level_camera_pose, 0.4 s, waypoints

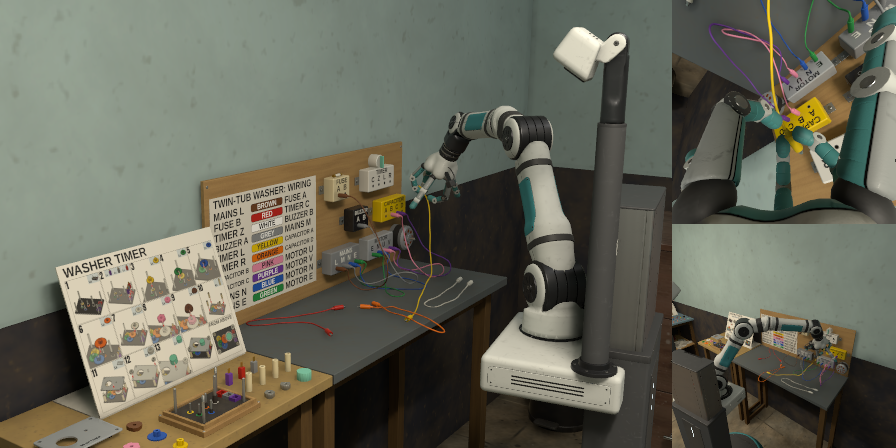R 264 472 2431, -38 86 34, -64 -51 57, 19, tips 0 -17 133, 113 -36 129, 11 14 133, -11 14 133, -113 -37 129. Base. Camera 721, 0 22 97, 100 0 0
R566618858462586534436449557019t500500500i500500500m500500500r500500500l500500500 B500500500

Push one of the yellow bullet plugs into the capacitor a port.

R548623868454583532432444548004i499500501m490500496r511498495
